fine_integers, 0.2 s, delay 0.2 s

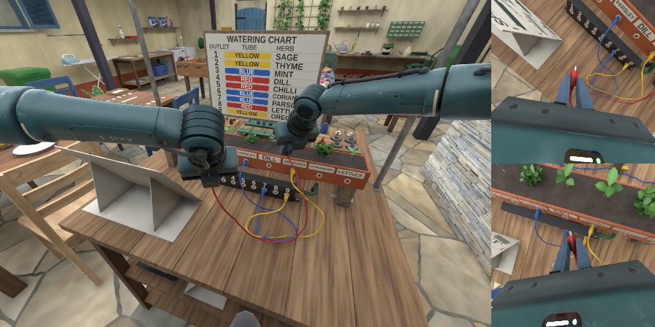R 635 -129 262, 48 8 -88, 17 -99 1, 13. L 478 81 273, 49 9 -87, 17 -99 -1, 13. Base. Head 0 35. Camera 117 0 579, 82 0 -58, 0 -100 0
63523,-12911,26161,-29974,-2602,-7719,1325,47839,8079,27263,-29745,-2460,-7968,1252,0,0,0,-18,6177

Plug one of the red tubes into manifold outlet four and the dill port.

63511,-12906,26170,-29975,-2611,-7716,25,47833,8088,27270,-29748,-2462,-7967,24,273,1666,-294,-27,6174
